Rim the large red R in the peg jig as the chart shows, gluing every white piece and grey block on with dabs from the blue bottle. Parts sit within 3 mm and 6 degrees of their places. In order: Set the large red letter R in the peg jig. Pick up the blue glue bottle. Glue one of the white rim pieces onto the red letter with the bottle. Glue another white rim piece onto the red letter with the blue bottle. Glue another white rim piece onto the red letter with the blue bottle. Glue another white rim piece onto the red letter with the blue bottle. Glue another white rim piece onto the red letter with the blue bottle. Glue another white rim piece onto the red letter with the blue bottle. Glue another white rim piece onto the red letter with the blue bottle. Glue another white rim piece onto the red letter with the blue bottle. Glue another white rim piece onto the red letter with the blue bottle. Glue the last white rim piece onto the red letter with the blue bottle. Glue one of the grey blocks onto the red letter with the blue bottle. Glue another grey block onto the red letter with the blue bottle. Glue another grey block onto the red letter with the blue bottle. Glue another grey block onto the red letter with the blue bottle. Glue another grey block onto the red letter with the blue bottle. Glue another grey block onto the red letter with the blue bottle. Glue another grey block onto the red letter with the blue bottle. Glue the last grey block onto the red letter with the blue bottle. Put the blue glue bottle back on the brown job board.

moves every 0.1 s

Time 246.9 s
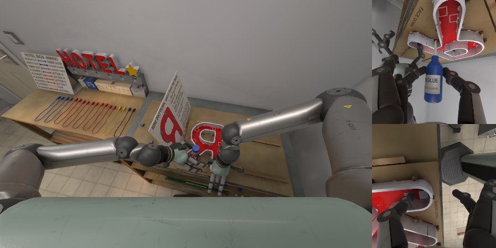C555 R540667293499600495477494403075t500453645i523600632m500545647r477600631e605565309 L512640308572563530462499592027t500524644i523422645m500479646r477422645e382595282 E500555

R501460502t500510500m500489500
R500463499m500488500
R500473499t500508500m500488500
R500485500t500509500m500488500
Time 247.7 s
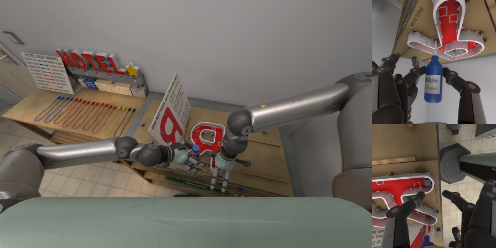C555 R540651293499600495477494403035t500472645i523600632m500525647r477600632e606554309 L512640308572563530462499592027t500524644i523422645m500479646r477422645e382595282 E500555

R501500501t500503500i500503497m500498500r500503498 L500500499500499500500
R507502510500497499500t500503500i500503498 L500502501498495503500
R515504521500494497500i500502498r500502498e507495496 L499504503496490506500
R523506532499491496500t500502500i500503497r500502498e509493495 L499506506494484508500
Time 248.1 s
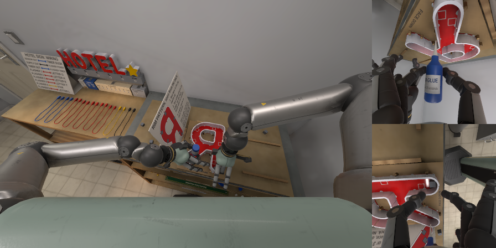C555 R543652299501600495481495402032t500473645i523601631m500523647r477602630e608553309 L512641309567567533455500589027t500524644i523422645m500479646r477422645e385596285 E500555

R527508538499489496500i500501499m500498500r500501500e509494494 L499508507494481509500e535508528
R531509544499487495500t500502500i500502498m500499500 L499508507495481509500e542508531
R535510550499486495500i500501499m500501500 L498506506497483507500e544503530
R537510553499485494500m500501500 L498503505499488505500
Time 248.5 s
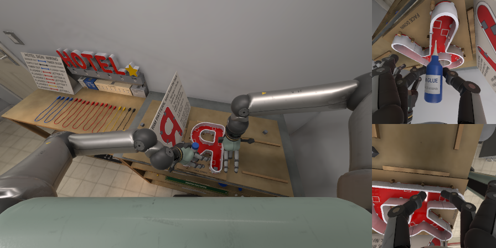C555 R556656318509599493499493400029t500475645i523602629m500522647r477602630e611551306 L510645312548576543433501574027t500524644i523422645m500479646r477422645e400599296 E500555

R537510554498484494500r500501499 L499501502499494503500
R536510555498483494500
R534510553498484494500
R530509546498486495500
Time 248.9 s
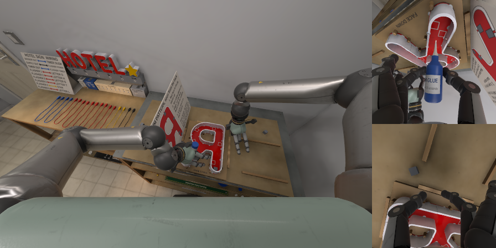C555 R573661342519598492522488403030t500476645i523603629m500523647r477601630e606551309 L510645312544578545429499570027t500524644i523422645m500479646r477422645e406598300 E500555

R522507535498489496500
R514504521499493497500
R505501508
hold
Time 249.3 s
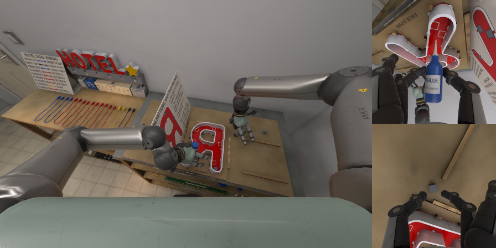C555 R580663352524597492532485407029t500476645i523603629m500523647r477601630e601552312 L510645312543578545429499570027t500524644i523422645m500479646r477422645e406598300 E500555

hold
hold
hold
hold
hold
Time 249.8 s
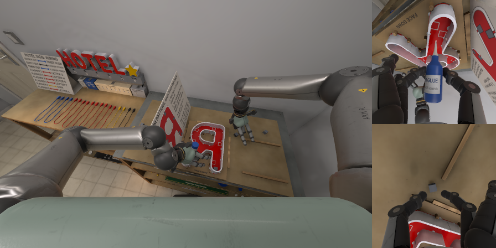C555 R580663352524597493532485406029t500476645i523603629m500523647r477601630e601552312 L510645312544578545429499570027t500524644i523422645m500479646r477422645e406598300 E500555

hold
L499498498
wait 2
R499499499
hold
R499502498e495500502 L500504499
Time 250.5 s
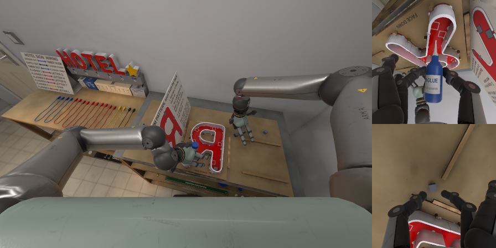C555 R580663352524597493532485406029t500476645i523603629m500523647r477601630e601552312 L510645312544578545429499570027t500524644i523422645m500479646r477422645e406598300 E500555

R500507498 L500515498
R499513498 L499523497
R499517498 L498524497
R499517499 L498520498
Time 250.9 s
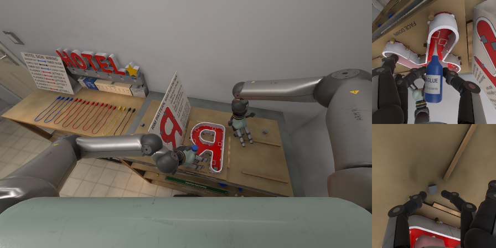C555 R580669352524597492532485406029t500476645i523603629m500523647r477601630e599555313 L510654312543578545429499570027t500524644i523422645m500479646r477422645e400602293 E500555

R500514499 L498514500
R501509499 L499502499
L501487499
L501482499
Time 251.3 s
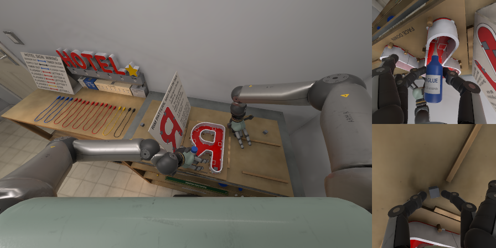C555 R581673352524597492532485406029t500476645i523603629m500523647r477601630e598558313 L510655312544578545429499570027t500524644i523422645m500479646r477422645e399602292 E500555

L500489499
R499499499
L499499499
hold
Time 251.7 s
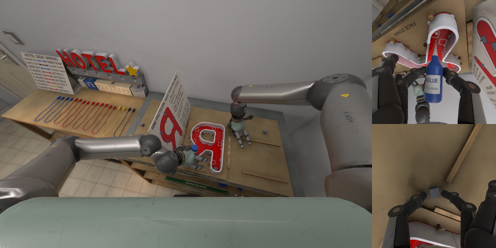C555 R580673352524597493532485406029t500476645i523603629m500523647r477601630e598558314 L510652312544578545429499570027t500524644i523422645m500479646r477422645e400602293 E500555

hold
Rt500503500m500497500 L500489499
Rt500505500m500495500 L502478498
Rt500505500m500495500 L508473497e530486530
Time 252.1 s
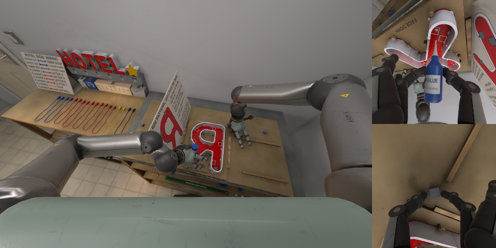C555 R580673352524597493532485406025t500478645i523603629m500521647r477601630e598558314 L510648312544578545429500570027t500524644i523422645m500479646r477422645e404602296 E500555

Rt500505500m500495500 L513472496500500500500e541470542
Rt500505500m500495500 L517471494e548451552
Rt500505500m500495500 L523476492e558432552
Rt500501499i500499501m500498499r500501499 L530478489e568423543
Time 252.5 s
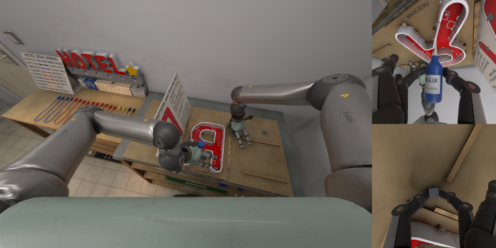C555 R580673352524597493532485406018t500482645i523603629m500517647r477601630e598558313 L518637309545578545429500571027t500524644i523422645m500479646r477422645e425582315 E500555

Ri500498502 L536480487e572428526
Rt500500499i500497502r500499500 L543478484500499500500e577427511
Ri500498502 L547477481e575428497
L548477481e566435486
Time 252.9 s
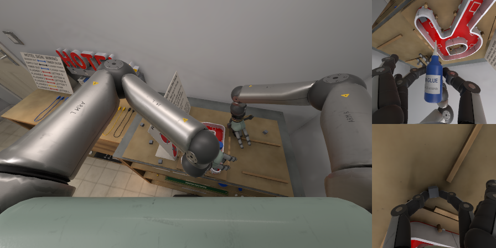C555 R580673352524597493532485406018t500481645i523600631m500517647r477598633e598558313 L536628303544578545429499570027t500524644i523422645m500479646r477422645e458550321 E500555

R499496498 L545479482e554446479
R499486499 L534483486e536458480
R498474500 L521488491e520474486
R497463499500501500500 L509493495e507489494
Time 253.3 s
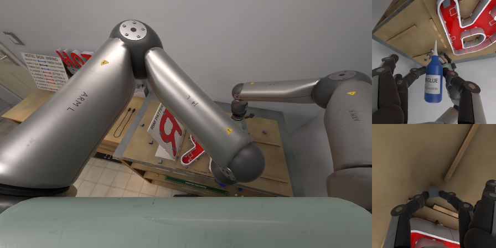C555 R580668352524597493532485406018t500481645i523600631m500517646r477596635e599555313 L551621297543578545429499570027t500524644i523422645m500479646r477422645e476531313 E500555

R493458496500503500500
R478466488501511501500e501482499
R462479479502519502500e491484504
R451491473502524502500e484489508
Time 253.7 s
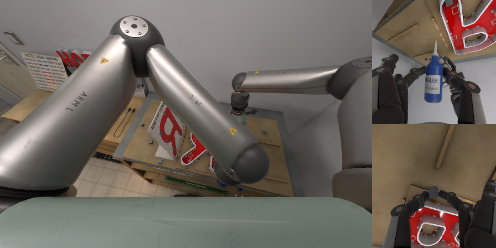C555 R571654347520598491517488402018t500481645i523600632m500517646r477596635e600546312 L552621297544578545429500570027t500524644i523422645m500479646r477422645e477530312 E500555

R448499470501527502500e479496510
R445503468500528502500
R445503469500528501500e480510510
R445504468500529501500e476506510
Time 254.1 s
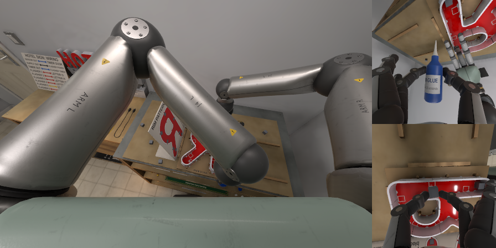C555 R548656335513598486477489403018t500481645i523600632m500517646r477596635e592547317 L552621297544578545429500570027t500524644i523422645m500479646r477422645e478530312 E500555

R445503468499529501500e474507509
R445503468498528501500
R445503469498528500500
R447503471498528500500
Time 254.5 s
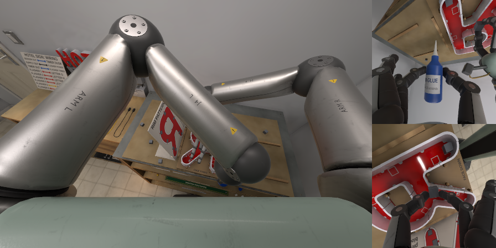C555 R524656321505598480439487422018t500481645i523600632m500517646r477596635e581551320 L552620297544578545429500570027t500524644i523422645m500479646r477422645e478530312 E500555

R451502472497525500500
R463501478497519500500
R475501485498513499500
R488501492499507500500
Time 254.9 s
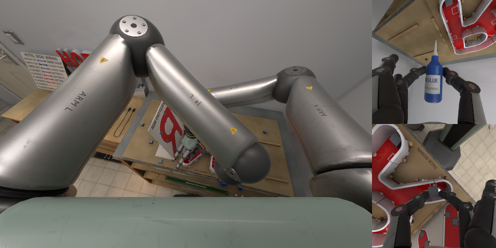C555 R508657312500597476419486444018t500481645i523600632m500517646r477596635e573558322 L552620297544578545429500570027t500524644i523422645m500479646r477422645e478530312 E500555

R496500497
hold
hold
hold
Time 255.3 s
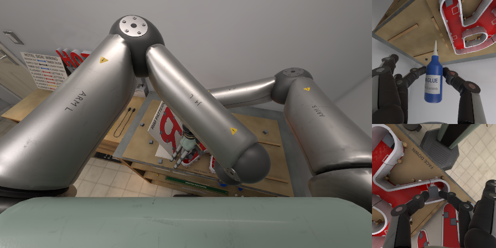C555 R507658312498597475418485445018t500481645i523600632m500517646r477596635e572559322 L552620297544578545429500570027t500524644i523422645m500479646r477422645e478530312 E500555

hold
hold
R499499501501498498500e491492502
R499500502501496497500e485489503
R498507501501497498500e488491501
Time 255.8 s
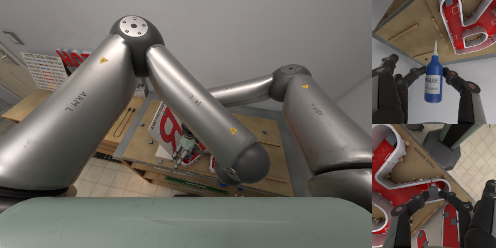C555 R507658312501597476419487443018t500481645i523600632m500517646r477596635e569557322 L552620297544578545429500570027t500524644i523422645m500479646r477422645e478530312 E500555

R499514499e494501500
R501517497e496509500
R502517495e499511499
R501514496
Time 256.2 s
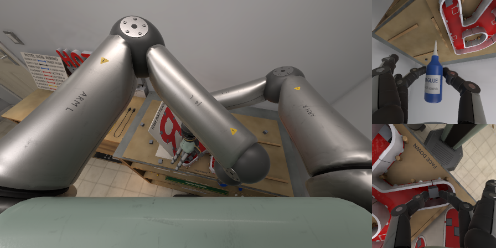C555 R507665312502597476419488442018t500481645i523600632m500517646r477596635e567559322 L552621297544578545429500570027t500524644i523422645m500479646r477422645e478530312 E500555

R501513496
R500509498
R499506499
R499503499
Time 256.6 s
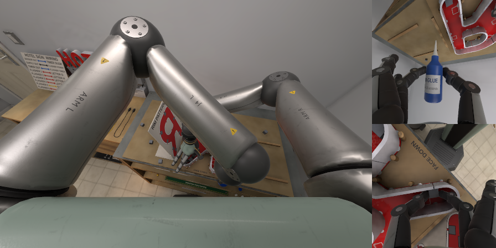C555 R508670311502597476419488442018t500481645i523600632m500517646r477596635e567562322 L552621297544578545429500570027t500524644i523422645m500479646r477422645e478530312 E500555

hold
hold
hold
hold
R499500499m500499500r500502498
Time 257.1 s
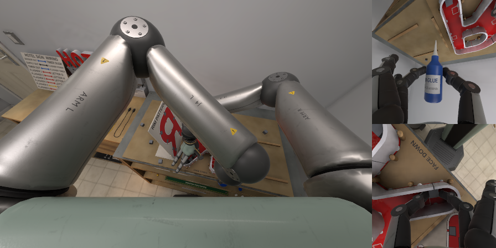C555 R508670311502597476419488442018t500481645i523600632m500517646r477596635e567562322 L552621297544578545429500570027t500524644i523422645m500479646r477422645e478530312 E500555

Rt500501500m500499500r500501500
Rt500499500m500501500
Rm500501500
Rt500498500m500502500r500500501
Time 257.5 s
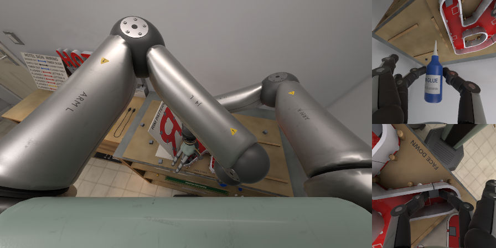C555 R508670311502597476419488442020t500480645i523600632m500518647r477596635e567562322 L552621297544578545429500570027t500524644i523422645m500479646r477422645e478530312 E500555

Rt500498500m500502500r500498502
Rt500498500m500502500r500501500
R500496499i500501499r500504497
R500485499i500502498m500501500r500506495
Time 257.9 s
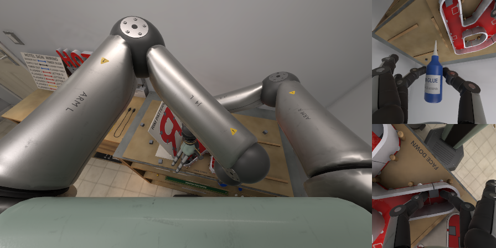C555 R508669311502597476419488442024t500479645i523600631m500520647r477597634e567562322 L552621297544578545429500570027t500524644i523422645m500479646r477422645e478530312 E500555

R500473500
R504463504503502501500i500502498r500504496
R510459511507505502500
R524470526514510503500r500502498e540474494
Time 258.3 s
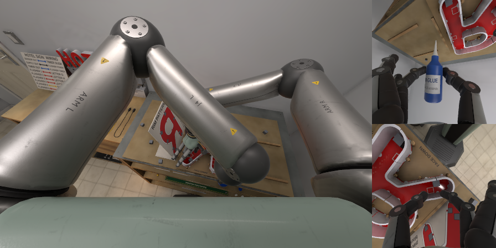C555 R511654315499599485417490446024t500478645i523602629m500520647r477599632e574553322 L552621297544578545429500570027t500524644i523422645m500479646r477422645e478530312 E500555

R536484539520515505500e553481487
R543495545522518508500r500503498
R547500545522519509500r500504496
R552503539516520509500r500503497
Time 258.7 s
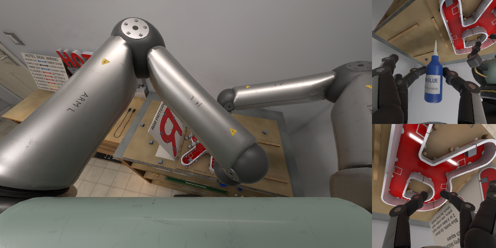C555 R530652335487598517405493468024t500478645i523602629m500520647r477602630e599550313 L552621297544578545429500570027t500524644i523422645m500479646r477422645e478530312 E500555

R556503533510521509500 L497499500
R560505527503521508500e551507459 L491503507500496500500
R562506520498520507500e541504461 L484508516499491501500
R563506516493520506500e531501467 L474514528498485501500e490495503
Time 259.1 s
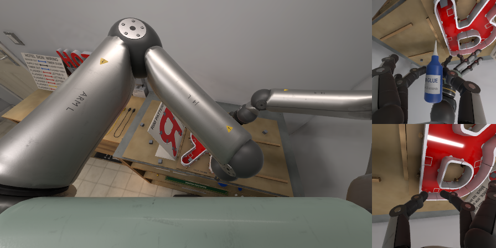C555 R556654346482595524402482498024t500478645i523602629m500520647r477603629e622552296 L548624302539579547423500564027t500524644i523422645m500479646r477422645e476531314 E500555

R565507513490521506500e523501473 L466520539498481502500e488492503
R565507511488521505500e516501479 L463522544498479501500e485502506
R564507510488521504500e510503488 L462522543499478501500
R563506511489521503500e505502495 L462522543501478501500
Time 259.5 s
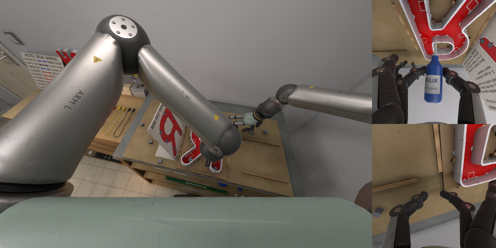C555 R585657351481597513408477533024t500478645i523602629m500520647r477603629e630552286 L532633322520581555407499536027t500524644i523422645m500479646r477422645e470530316 E500555

R563506511489520502500 L462523543502478500500
R564506510488520502500 L463522542503478499500
R562507510488520501500 L466521539504480499500
R558506510489519500500 L474516529503485500500
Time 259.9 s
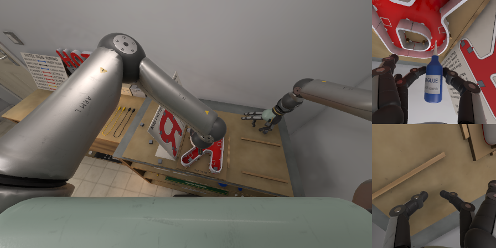C555 R613661356480598501424483562024t500478645i523602629m500520647r477603629e628554288 L516643340502578562400499505027t500524644i523422645m500479646r477422645e465538319 E500555

R552506508490518500500e475508529 L482510519502490500500
R544504506492515499500e471509529 L489504510502494500500
R534501505494511499500
R520500502497507499500 L499499498
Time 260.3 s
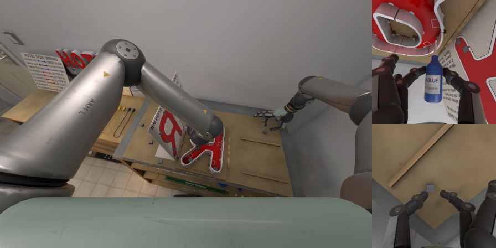C555 R631663359479598494438491578024t500478645i523602629m500520647r477603629e618559299 L513646344498577564400499498027t500524644i523422645m500479646r477422645e464541319 E500555

R507499501
hold
R499499498500500499500
hold
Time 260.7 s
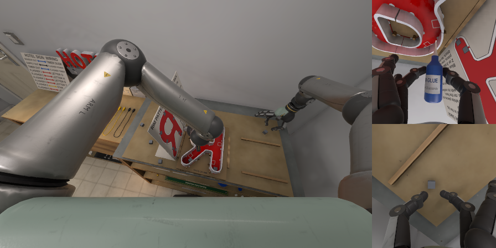C555 R632663359480598494439492579024t500478645i523602629m500520647r477603629e616560301 L513646344498577564400499498027t500524644i523422645m500479646r477422645e464541319 E500555

hold
R498498498
hold
R498499497t500498500m500502500 L499501498
R498502495 L500511497
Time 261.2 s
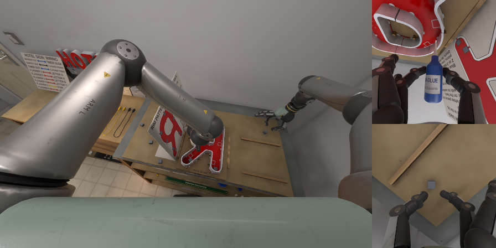C555 R632663359480598494439492579025t500478645i523602629m500520647r477603629e616560301 L513646344498577564400499498027t500524644i523422645m500479646r477422645e464542319 E500555

R497506494t500498500m500502500 L501520496
R497510494 L501524495e508517498
R497513494 L501522496
R497514495 L500515497
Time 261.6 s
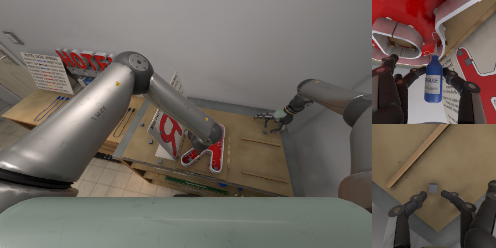C555 R631667358480598494439492579028t500476645i523602629m500522647r477603629e617562299 L514655343498577564400499498027t500524644i523422645m500479646r477422645e467548319 E500555

R498513497 L499507498e496512502
R498510498 L498492498
R498506498500500500500 L498482499
L499486499
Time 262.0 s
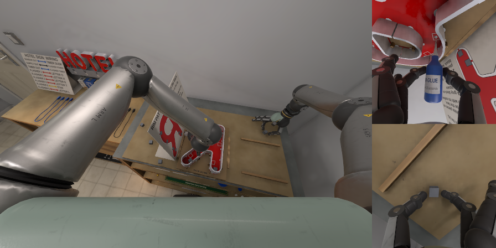C555 R631673357480598494439492579029t500476645i523602629m500522647r477603629e614567301 L514654343498577564400499498027t500524644i523422645m500479646r477422645e466549319 E500555

hold
hold
L499498499
hold
